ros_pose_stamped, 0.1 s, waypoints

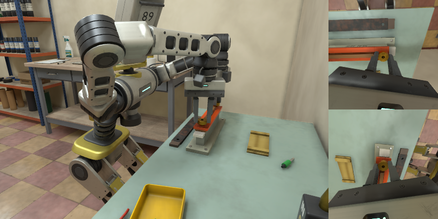R 368 -161 947, 0 0 -100, -97 -24 0, 27. L 386 29 947, 0 0 -100, 35 94 0, 27. Base. Camera 466 -777 1197, -32 89 -34, 94 33 -1
right_pose: {position: {x: 0.3681, y: -0.1609, z: 0.9472}, orientation: {x: -0.787, y: 0.617, z: 0.001, w: 0.000}}
right_gripper: {position: 0.0270}
left_pose: {position: {x: 0.3858, y: 0.0286, z: 0.9469}, orientation: {x: 0.176, y: 0.984, z: 0.001, w: 0.001}}
left_gripper: {position: 0.0271}
base: {forward: 0.0000, left: 0.0000, turn_left: 0.000}

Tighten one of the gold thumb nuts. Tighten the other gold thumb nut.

right_pose: {position: {x: 0.3681, y: -0.1606, z: 0.9476}, orientation: {x: -0.699, y: 0.715, z: 0.001, w: 0.000}}
right_gripper: {position: 0.0000}
left_pose: {position: {x: 0.3863, y: 0.0286, z: 0.9475}, orientation: {x: 0.303, y: 0.953, z: 0.001, w: 0.001}}
left_gripper: {position: 0.0001}
base: {forward: 0.0000, left: 0.0000, turn_left: 0.001}
